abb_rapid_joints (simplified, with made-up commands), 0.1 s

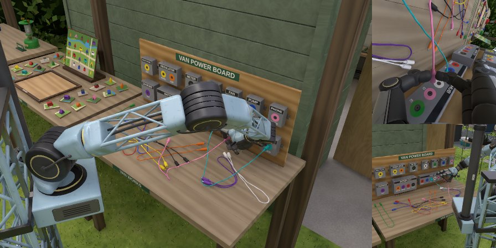R joints 28 63 42 86 17 56 -126, 766 190 116, -19 78 -60, -30 53 79, 6, tips 0 -17 157, 30 103 174, 0 12 160, -30 95 176. Torso joints 533. Base. Camera 178 -888 985, 29 79 -54, 94 -34 1
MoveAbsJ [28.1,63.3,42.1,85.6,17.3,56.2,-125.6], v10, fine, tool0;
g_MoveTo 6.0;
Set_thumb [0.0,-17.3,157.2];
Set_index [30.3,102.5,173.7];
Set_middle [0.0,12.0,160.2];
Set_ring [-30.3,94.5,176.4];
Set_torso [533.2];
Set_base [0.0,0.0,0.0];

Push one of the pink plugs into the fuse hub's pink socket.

MoveAbsJ [25.9,65.1,41.7,81.8,16.9,56.9,-124.4], v200, fine, tool0;
g_MoveTo 0.0;
Set_thumb [0.0,4.2,143.1];
Set_index [30.3,107.3,170.4];
Set_middle [0.0,-22.3,133.1];
